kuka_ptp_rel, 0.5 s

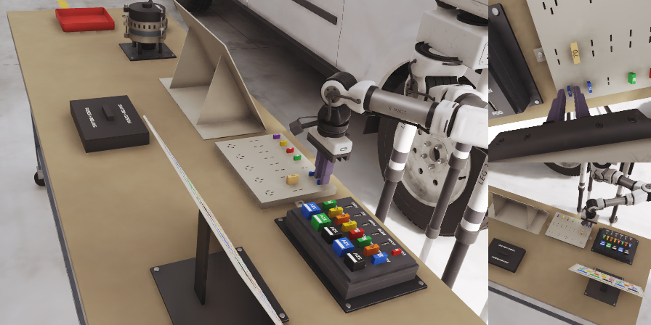R joints -78 100 83 137 78 87 -59, 561 49 23, -1 0 -100, 0 -100 0, 16. Torso joints 588. Base. Camera 1222 896 687, -40 -75 -52, -90 42 9

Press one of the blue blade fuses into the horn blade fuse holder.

PTP_REL {A1 0.07, A2 -0.26, A3 0.85, A4 0.10, A5 0.77, A6 -0.39, A7 -0.06}
GRIP(0.4)
